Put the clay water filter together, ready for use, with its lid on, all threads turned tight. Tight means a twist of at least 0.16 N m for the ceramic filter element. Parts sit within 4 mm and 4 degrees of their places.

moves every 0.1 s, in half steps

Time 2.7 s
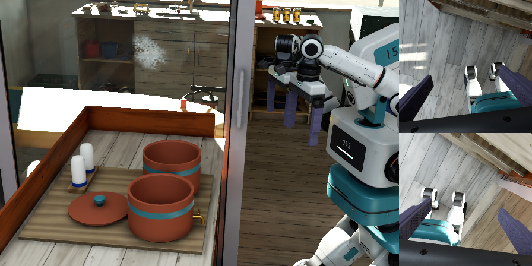C523 R575674694500600500469500595128e599629762 L579656614500600500470500595128e647620603

hold
R500496500 L500496500
R500488500e500488500 L500488500e500488500
R500476500e500474500 L500478500e502474500
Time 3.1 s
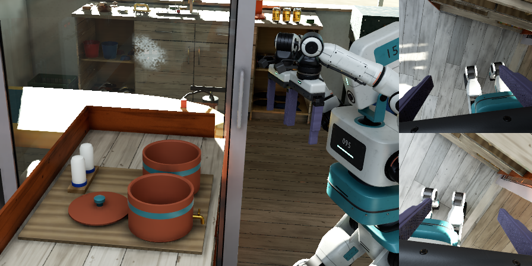C523 R575672694500600500469500595128e599628761 L579654614500600500470500595128e646619603

R500466500e500464500 L500466500e502464500
R500458500e500460500 L500456500e498462500
R500450500e501458498 L500448500e495460503
R500454500e500458498 L500454500e497460503
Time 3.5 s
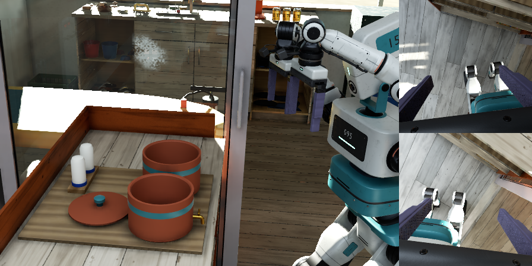C523 R575662694500600500469500595128e599619761 L579644614500600500470500595128e646611603

R500456500e500460500 L500458500e498460500
R500458500e500460500 L500460500e500460500
R500462500e500460500 L500462500e502460500
R500464500e500460500 L500462500e500460500
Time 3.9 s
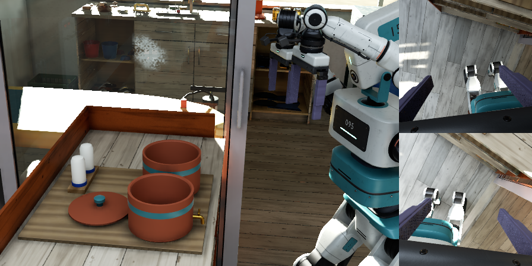C523 R575653694500600500469500595128e599610761 L579635614500600500470500595128e646602603

R500462500e500460500 L500460500e500460500
R500460500e500460500 L500460500e500460500
R500458500e500460500 L500460500e500460500
R500460500e500460500 L500460500e500460500
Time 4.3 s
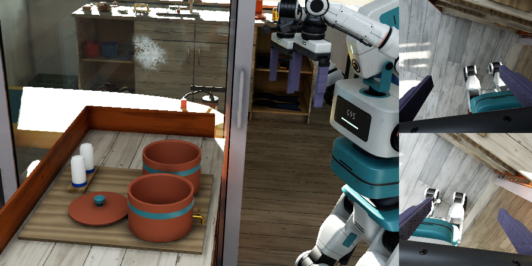C523 R575644694500600500469500595128e599601761 L579626614500600500470500595128e646593603

R500464500e500460500 L500462500e500460500
R500462500e500462500 L500462500e500460500
R500462500e498462500 L500464500e500460498
R500462500e498462500 L500462500e500460498
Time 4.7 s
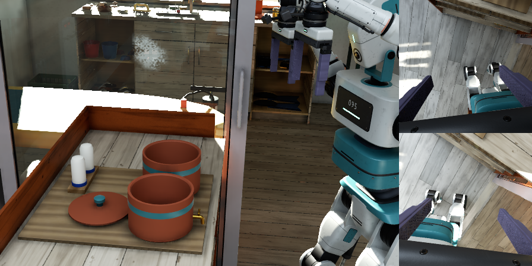C523 R575636694500600500469500595128e599592761 L579618614500600499470500595128e646584603

R500464500e500460502 L500462500e500460500
R500468500e500462502 L500468500e503460497
R500478500e499470504 L500480500e505466497
R500492500 L500492500
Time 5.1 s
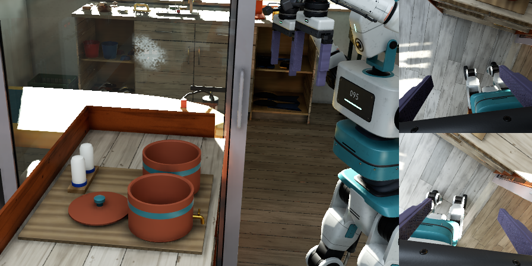C523 R575629694500600500469500595128e599584762 L579611614500600499470500595128e647575603

hold
hold
hold
hold
B502500502
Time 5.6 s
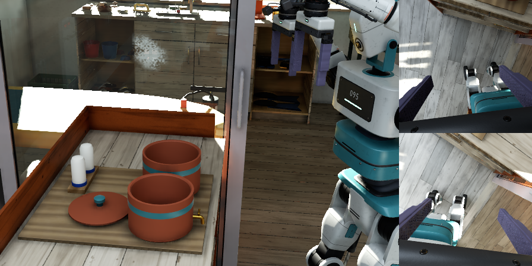C523 R575629694500600500469500595128e599584762 L579611614500600500470500595128e647575603

B509500510
B520500523
B531501535
R495502495 B540502546
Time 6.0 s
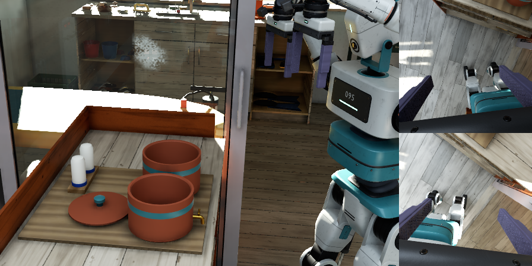C523 R567629685499600500463500593128e586584754 L576611607499600499463501593128e644575599

L497502495 B548503555
L501500496 B555503562
B560503568
R497500497 B563504572
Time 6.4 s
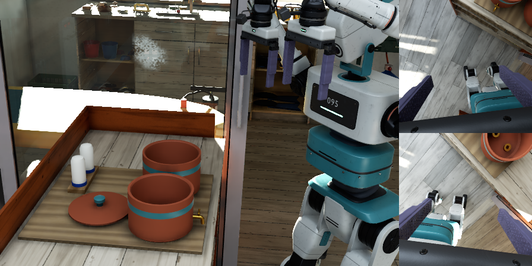C523 R549629661500600500448500586128e552584728 L571611584500600499449500586128e638575587

B565505574
B564505574
B561504571
B557503565
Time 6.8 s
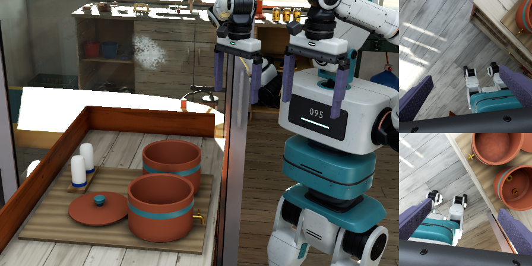C523 R528629617500600500428500570128e518584688 L569611549500600500429500570128e634575571

B551503558
B544503550
B535502541
B525501530
